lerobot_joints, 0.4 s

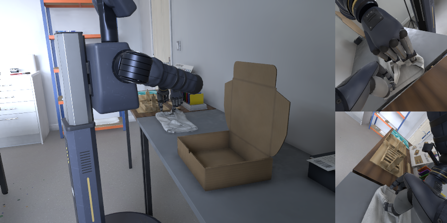R joints 72 -14 -89 76 57 -56 25, 411 288 60, 0 1 -100, 35 94 0, 25, tips 15 19 124, 15 75 126, 6 44 74, -10 40 66, -22 39 59. L joints 86 53 -107 75 132 -73 -101, 509 293 32, 0 0 -100, 34 94 0, 0, tips 16 -41 123, 17 -55 124, 7 -45 63, -10 -43 56, -22 -42 51. Torso joints 636. Base. Camera -264 -1088 433, 45 86 -25, 88 -47 -4
{"right_j1.pos": 71.7, "right_j2.pos": -13.9, "right_j3.pos": -89.4, "right_j4.pos": 76.4, "right_j5.pos": 56.9, "right_j6.pos": -56.0, "right_j7.pos": 25.1, "right_grip.pos": 27, "right_thumb_x.pos": 14.8, "right_thumb_y.pos": 18.8, "right_thumb_z.pos": 124.4, "right_index_x.pos": 15.3, "right_index_y.pos": 75.0, "right_index_z.pos": 125.7, "right_middle_x.pos": 6.2, "right_middle_y.pos": 43.5, "right_middle_z.pos": 74.3, "right_ring_x.pos": -9.8, "right_ring_y.pos": 40.1, "right_ring_z.pos": 65.7, "right_little_x.pos": -21.6, "right_little_y.pos": 39.4, "right_little_z.pos": 59.4, "left_j1.pos": 85.8, "left_j2.pos": 53.2, "left_j3.pos": -107.1, "left_j4.pos": 75.4, "left_j5.pos": 132.0, "left_j6.pos": -72.5, "left_j7.pos": -101.3, "left_grip.pos": 0, "left_thumb_x.pos": 16.0, "left_thumb_y.pos": -41.1, "left_thumb_z.pos": 122.9, "left_index_x.pos": 16.8, "left_index_y.pos": -54.7, "left_index_z.pos": 124.3, "left_middle_x.pos": 6.8, "left_middle_y.pos": -44.8, "left_middle_z.pos": 62.9, "left_ring_x.pos": -10.1, "left_ring_y.pos": -42.8, "left_ring_z.pos": 55.6, "left_little_x.pos": -21.8, "left_little_y.pos": -41.7, "left_little_z.pos": 50.7, "t1.pos": 635.7, "forward.pos": 0.0, "left.pos": 0.0, "turn_left.pos": 0.0}

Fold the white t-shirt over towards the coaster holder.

{"right_j1.pos": 71.7, "right_j2.pos": -14.2, "right_j3.pos": -89.2, "right_j4.pos": 75.8, "right_j5.pos": 57.7, "right_j6.pos": -55.8, "right_j7.pos": 23.7, "right_grip.pos": 26, "right_thumb_x.pos": 15.0, "right_thumb_y.pos": 19.4, "right_thumb_z.pos": 124.4, "right_index_x.pos": 14.3, "right_index_y.pos": 74.0, "right_index_z.pos": 125.7, "right_middle_x.pos": 5.8, "right_middle_y.pos": 43.7, "right_middle_z.pos": 73.6, "right_ring_x.pos": -9.8, "right_ring_y.pos": 40.2, "right_ring_z.pos": 65.3, "right_little_x.pos": -21.4, "right_little_y.pos": 39.0, "right_little_z.pos": 59.8, "left_j1.pos": 85.9, "left_j2.pos": 53.6, "left_j3.pos": -107.3, "left_j4.pos": 76.2, "left_j5.pos": 131.5, "left_j6.pos": -72.0, "left_j7.pos": -100.4, "left_grip.pos": 0, "left_thumb_x.pos": 17.8, "left_thumb_y.pos": -61.8, "left_thumb_z.pos": 113.7, "left_index_x.pos": 20.4, "left_index_y.pos": -34.0, "left_index_z.pos": 114.2, "left_middle_x.pos": 6.8, "left_middle_y.pos": -44.8, "left_middle_z.pos": 62.8, "left_ring_x.pos": -10.2, "left_ring_y.pos": -42.5, "left_ring_z.pos": 56.0, "left_little_x.pos": -21.1, "left_little_y.pos": -40.9, "left_little_z.pos": 51.2, "t1.pos": 635.7, "forward.pos": 0.0, "left.pos": 0.0, "turn_left.pos": 0.0}
